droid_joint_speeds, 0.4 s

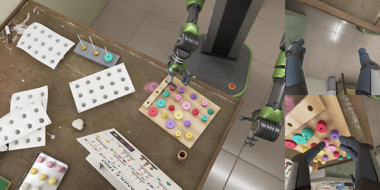R joints -5 -12 106 -25 -55 -113, 489 -194 72, 27 24 -93, -68 73 -1, 32, tips 0 -25 145, 12 24 146, -12 24 146. L joints -5 46 30 4 -116 6, 627 164 94, 0 0 -100, -100 0 0, 126, tips 0 75 145, 12 -74 147, -12 -74 147. Torso joints 691. Camera 1074 -136 1357, -35 -16 -92, -28 96 -6

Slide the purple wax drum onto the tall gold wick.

[0.00, 0.00, 0.00, 0.00, 0.01, -0.01, 0.75, 0.000, 0.000, 0.000, 0.000, 0.000, 0.000, 0.000, 0.000, 0.000, 0.00, 0.00, 0.00, 0.00, 0.00, 0.00, 0.00, 0.000, 0.000, 0.000, 0.000, 0.000, 0.000, 0.000, 0.000, 0.000, 0.000]
